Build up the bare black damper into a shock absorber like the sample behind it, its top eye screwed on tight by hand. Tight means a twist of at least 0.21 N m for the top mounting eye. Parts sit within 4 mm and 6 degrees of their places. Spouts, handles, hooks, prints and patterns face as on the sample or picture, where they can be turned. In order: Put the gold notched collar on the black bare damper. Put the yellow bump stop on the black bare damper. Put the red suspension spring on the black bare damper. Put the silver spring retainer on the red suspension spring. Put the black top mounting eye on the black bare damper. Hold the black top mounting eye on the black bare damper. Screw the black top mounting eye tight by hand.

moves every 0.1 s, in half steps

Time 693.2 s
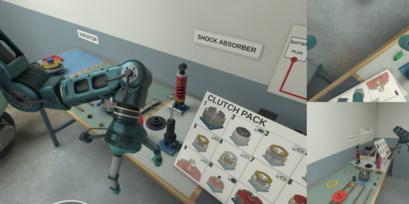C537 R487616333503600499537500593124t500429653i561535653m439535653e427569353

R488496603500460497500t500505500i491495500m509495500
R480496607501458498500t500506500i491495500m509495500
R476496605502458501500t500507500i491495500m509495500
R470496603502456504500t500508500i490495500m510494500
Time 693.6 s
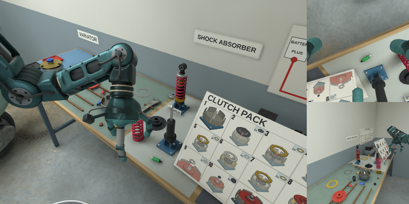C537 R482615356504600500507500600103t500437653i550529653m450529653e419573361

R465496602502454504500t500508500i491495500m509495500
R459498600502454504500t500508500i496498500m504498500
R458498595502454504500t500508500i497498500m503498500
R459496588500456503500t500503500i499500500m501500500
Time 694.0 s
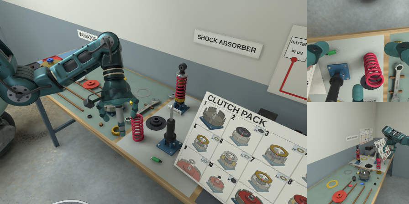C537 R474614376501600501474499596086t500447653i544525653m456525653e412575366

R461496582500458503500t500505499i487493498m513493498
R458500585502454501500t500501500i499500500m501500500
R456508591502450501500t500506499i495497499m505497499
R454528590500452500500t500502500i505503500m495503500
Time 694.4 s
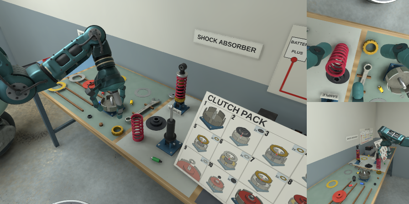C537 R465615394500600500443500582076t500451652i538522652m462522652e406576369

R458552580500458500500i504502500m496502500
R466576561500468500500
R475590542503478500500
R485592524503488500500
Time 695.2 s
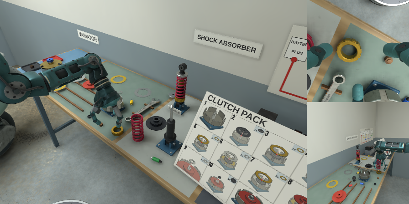C537 R457643407500600500426500567082t500451652i542524652m458524652e401576370

R500506500
hold
hold
hold
R501510498
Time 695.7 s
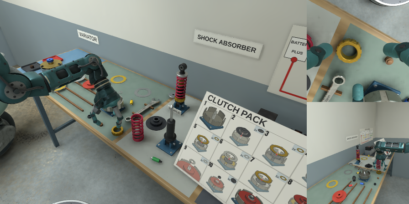C537 R457643407500600500426500567082t500451652i542524652m458524652e401576370

R501522498
R501536498
R503546500
R501548498
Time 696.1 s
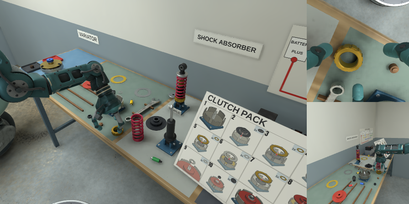C537 R458651407500600500426500567082t500451652i542525652m458524652e402576371

R501544498
R500536500
R500526500
R500512500
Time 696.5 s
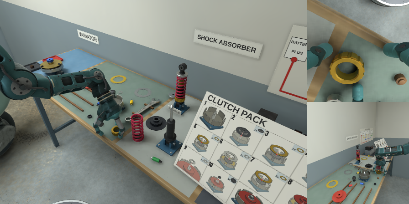C537 R458658407500600500426500567082t500451652i542525652m458524652e404575373

R500504500
hold
Rt500506500i495497500m505497500
Rt500511500i490494500m510494500
Rt500512500i490494500m510494500
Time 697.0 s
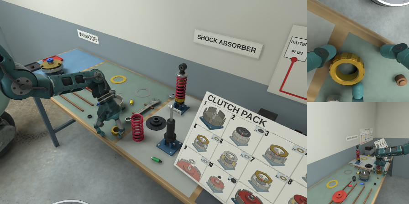C537 R458658407500600500426500567067t500459652i537521652m464521652e404575373

Rt500501500i499499500m501499500
Rt500509498i488493497m512493497
Rt500522493i474485489m527485489
Rt500534486i461477478m540477478
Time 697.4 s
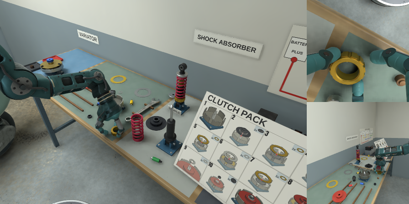C537 R458658407500600500426500567046t500464652i518510647m469518652e404575373

Ri471483482m537479479
R500492500t500526490i493496498m531482484
R500480500t500520493i501501503m524485490
R500460500500496500500t500515495i506503504m519488492
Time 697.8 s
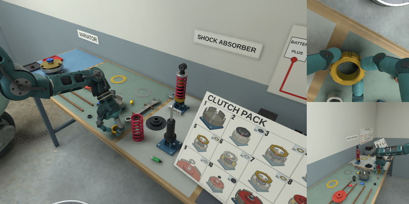C537 R458656407500600500426500567040t500464652i511507645m469518652e404576373

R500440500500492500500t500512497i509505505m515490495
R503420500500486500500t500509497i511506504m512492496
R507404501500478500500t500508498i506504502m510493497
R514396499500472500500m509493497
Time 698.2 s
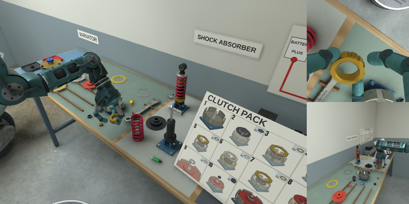C537 R459638407500600500418500557049t500463652i521512649m469518652e400577369

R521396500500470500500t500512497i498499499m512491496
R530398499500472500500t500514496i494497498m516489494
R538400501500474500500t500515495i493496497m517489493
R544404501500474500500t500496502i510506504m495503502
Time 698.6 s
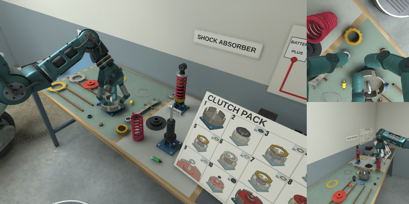C537 R465617407500600501408500540025t500476648i516509647m483510646e402576369

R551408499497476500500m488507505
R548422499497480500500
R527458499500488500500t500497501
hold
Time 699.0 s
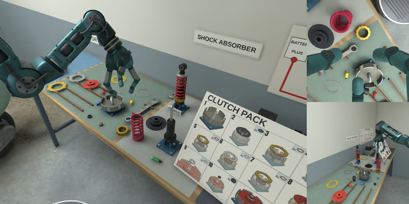C537 R473604407500600500404500528052t500466652i529517652m470517652e410574374

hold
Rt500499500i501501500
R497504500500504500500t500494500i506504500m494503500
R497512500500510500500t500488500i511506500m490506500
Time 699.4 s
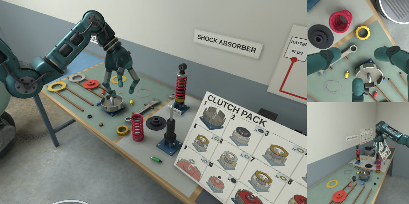C537 R473605407500600500405500530058t500462652i532519652m468519652e410574373

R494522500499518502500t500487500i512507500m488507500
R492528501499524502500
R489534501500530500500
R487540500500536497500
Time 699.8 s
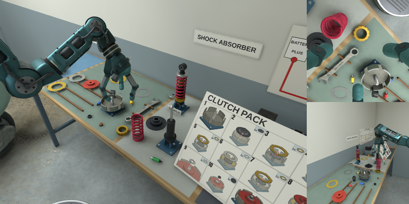C537 R471611407500600500412500547081t500451652i542524652m458524652e409574374

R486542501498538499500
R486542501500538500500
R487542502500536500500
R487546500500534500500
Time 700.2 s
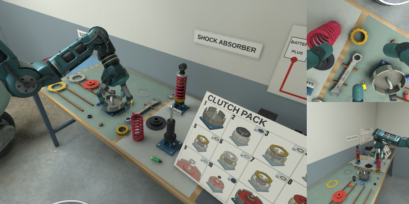C537 R468620407500600499428501569081t500451652i542524652m458524652e408574374

R483562501500524500500
R477578502502512501500
R477584502
R483576501
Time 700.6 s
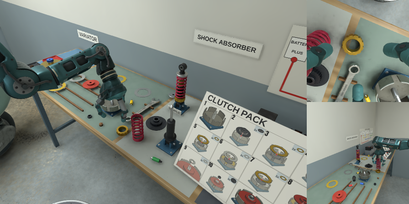C537 R464636407500600500434500575081t500451652i542524652m458524652e406575374

R492558501
R497540500500498500500
R500520500
hold
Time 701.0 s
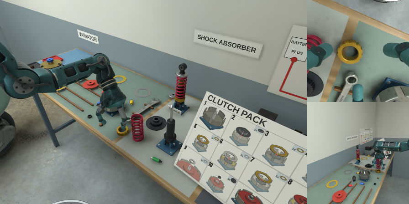C537 R463643407500600500433500575081t500451652i542524652m458524652e406575374

hold
hold
R500510500
R500522503
R500536503
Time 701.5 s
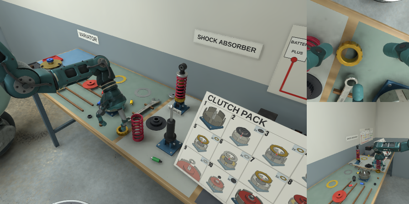C537 R463646407500600500433500575081t500451652i542524652m458524652e406575374

R502544501
R500548500
R500546500
R500536500
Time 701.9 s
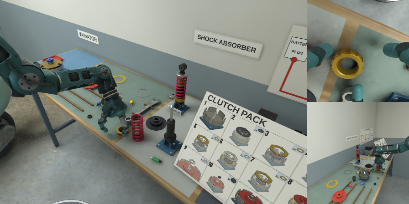C537 R463656408499600500433500575081t500451652i542524652m458524652e409574377

R500524500
R498514499
hold
hold
Rt500503500i498499500m502499500
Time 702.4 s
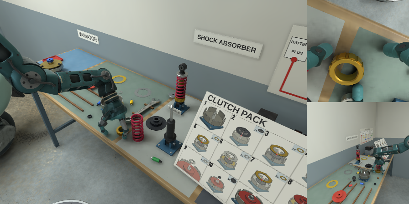C537 R463658407500600500433500575081t500451652i542524652m458524652e410573378

Rt500508500i493496500m507496500
Rt500512500i490494500m510494500
Rt500511500i490494500m510494500
Rt500504499i495497499m505497499
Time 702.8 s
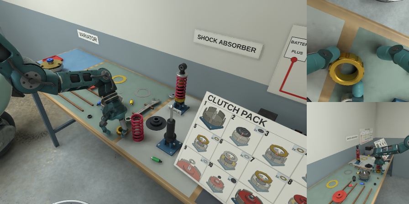C537 R463658407500600500433500575060t500463653i533519652m466519652e410573378

Rt500515496i482489494m518489494
Rt500526490i469482485m532482485
Rt500531487i467481482m536479481
R502496501t500526489i483490491m532482484
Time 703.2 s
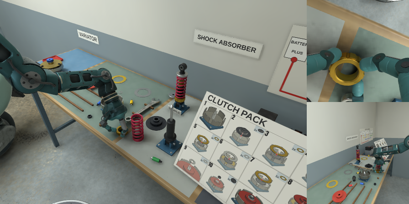C537 R463658407500600500433500575039t500465652i510506643m468518651e410573378

R502486501t500524492i498499501m529483488
R502472501t500519495i503502504m523486492
R498450499t500515496i507504505m519488494
R498430499t500512497i510506505m515490496
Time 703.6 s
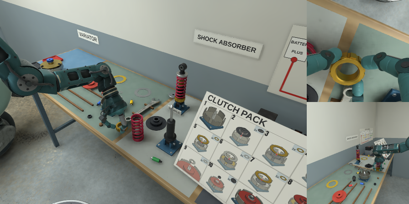C537 R463651408500600500433500575043t500465652i514508647m468519652e408574376

R499410504t500509498i510506504m511492497
R498400509500498500500t500506499i508505503m509494498
R498394517500496500500t500505499i507504502m507495498
R499400520500492500500t500505499m506496499
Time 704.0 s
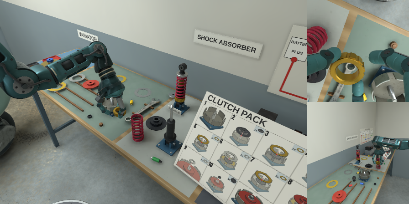C537 R463630410500600500432500573052t500464653i524514651m467519653e406575374

R499422520500482500500t500505499i504502501m505496499
R500446516499472502500i501501500m507495498
R500462513499466502500t500507498i499499499m509494497
R500466513500464500500i498499499m509493497
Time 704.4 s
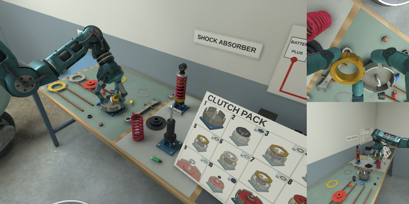C537 R463619413500600500418500558053t500464653i525515651m467519653e406575375

R498470511500462500500t500508498i497498499m510493497
R500470513500462500500t500509498i497498499m511493497
R498470514500464500500m511493497
R498470514500464500500m510493497
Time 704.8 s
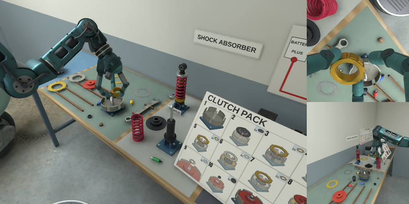C537 R462612416500600499406500534050t500464653i522513650m467519653e405575375

R498470514500464500500t500508498i501500500m510493497
R498470514501464498500t500507498i502501501m509494498
R498470514501464498500t500506498m508495498
R497472516500462500500i502501501
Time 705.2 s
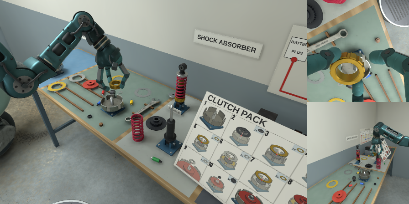C537 R462606419501600499400501508051t500464653i524514650m467519653e405575375

R498470517500462500500m508495498
R500470516502464501500t500507498i499500500m509494497
R500474513502468501500t500509498i498499499m511493497
R500478513500474500500i497498499m512492497
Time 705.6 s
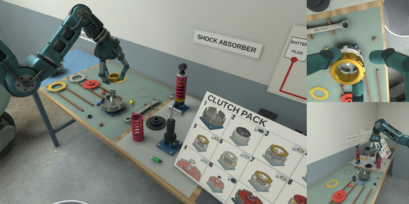C537 R462600422500600500401500483051t500464653i523513650m467519653e406574375

R499484510500480500500m512493497
R498490506500486500500i499499500m511493497
R499494502t500508498i501501500m510494497
Rt500507499i503501501m509494498
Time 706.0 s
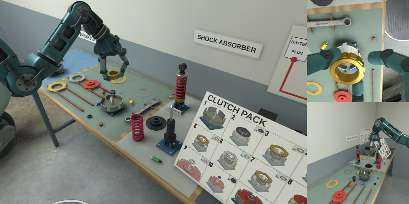C537 R461598423500600500403500475050t500464653i522513650m467519653e406574376

Rt500506499i503502501m508495498
Ri503502501m507495498
Rt500505498m506496498 B501500499
Ri502501501 B506500493
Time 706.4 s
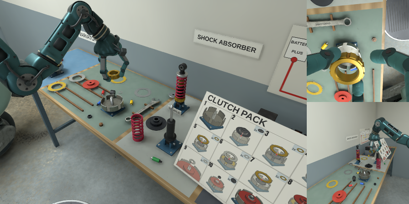C537 R462598423500600500403500475053t500464653i525515651m467519653e407574376

Ri501501500m507496498 B517500481
R504502501t500508498i498499499m510494497 B531499468
Rt500511497i493496497m514491495 B543499460
R509506508t500513497i492495497m516490495 B552498451
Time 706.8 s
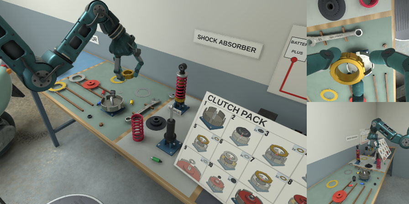C537 R479598424501600500401501487050t500464652i522513650m468519652e417574382

B559498441
Rt500512497m515491496 B565497433
Rt500510498i502501501m513492497 B567497429
Rt500507498i505503502m510494497 B565497428
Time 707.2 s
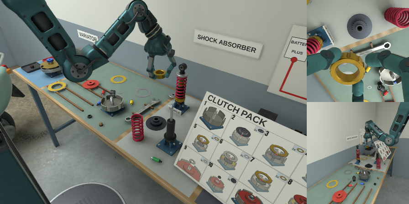C537 R511598424500600499400500507047t500464653i519511649m467519653e440574395

R503500497t500506499i507504503m508495498 B561497432
Rt500505499i507504502m507496498 B556497437
Rt500504499m506497499 B548498446
Ri504502501 B537499458
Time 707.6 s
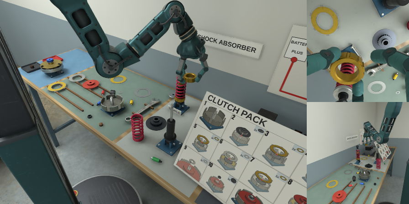C537 R538599418500600499403500524053t500464653i526515651m467519653e464574402

R494496498t500506498i501500500m507496498 B525500472
Rt500508498i496498499m511493497 B513500486
R492496501t500509497i494497498m512493496
Rt500510497i494497498m513492496
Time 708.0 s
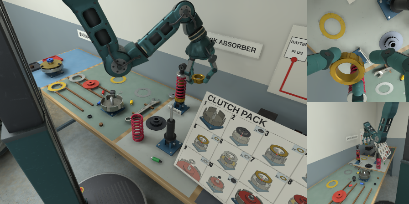C537 R543599416500600499404500527050t500464653i523513650m467519653e471574403

Ri497498499m512493496
Rt500508498i500500501m511493497
Ri502501501m510494497
Rt500507499
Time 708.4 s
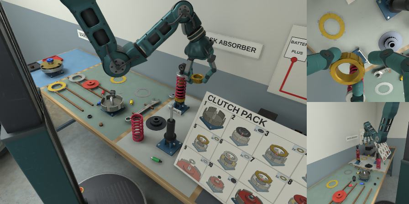C537 R542599416500600499404500528050t500464653i522513650m467519653e471574403

Rt500506499i503501501m509495498
Rm508495498
Rt500506498i503502500m507496498
R498498499i503502500
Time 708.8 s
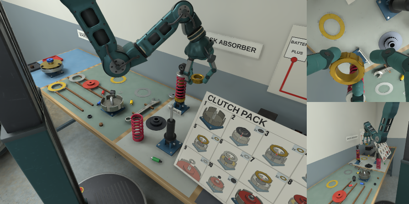C537 R542599416500600500404500528052t500464653i525514651m467519653e471574403

R500496500i502501500
R500486500500504500500t500507498i498499499m510494497
R494476495500510500500t500511497i493496498m514492496
R483470483501516498500t500513497i491495497m517490495
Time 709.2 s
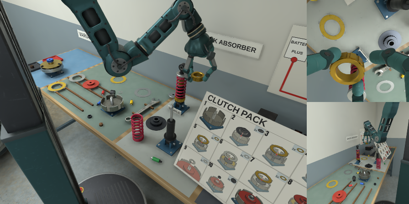C537 R541595415500600500405500532050t500464652i522513650m467519652e472574404

R472476468500520500500
R461490456500526500500t500511497i498499499m514492495
R452506448500532500500t500509498i503502502m512493497
R449514446502534501500t500506499i506504503m509495498
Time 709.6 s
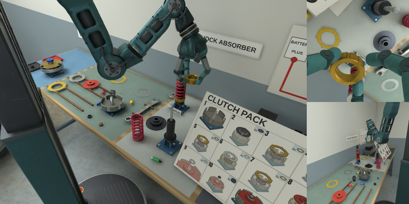C537 R533594406501600500414501550048t500464653i520511649m467519653e467575401

R451514447500534503500t500505499i507504503m507496498
R452514448499536502500t500504499i506504502m506497499
R457514452499534502500i505503501m505497499
R461512459500530500500
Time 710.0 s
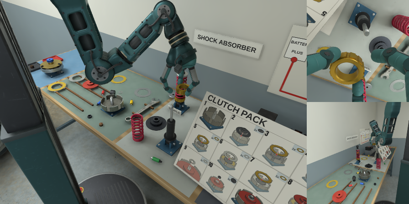C537 R523597395500600501429500570054t500463653i527516652m467519653e459577397

R469510468500524500500t500505499i500500499m507496498
R478508476499518502500t500507498i497498499m509495497
R486504485499512502500t500509497i495497498m511494496
Rt500510497i495497498m512493496
